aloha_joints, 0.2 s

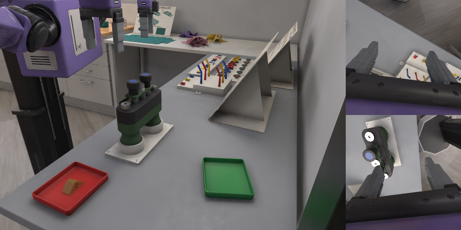R joints 155 79 61 136 -6 -135 37, 303 -268 1132, 0 0 -100, -95 31 0, 80. L joints 142 40 68 124 100 99 -137, 345 98 1114, 0 0 -100, 0 100 0, 94. Torso joints 748. Base. Camera 546 -909 1269, -8 89 -46, 99 10 2
[2.485, 0.698, 1.191, 2.156, 1.743, 1.732, -2.400, 1.00, 2.714, 1.378, 1.063, 2.369, -0.102, -2.351, 0.648, 0.85, 0.748, 0.000, 0.000, 0.000]

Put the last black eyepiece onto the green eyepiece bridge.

done
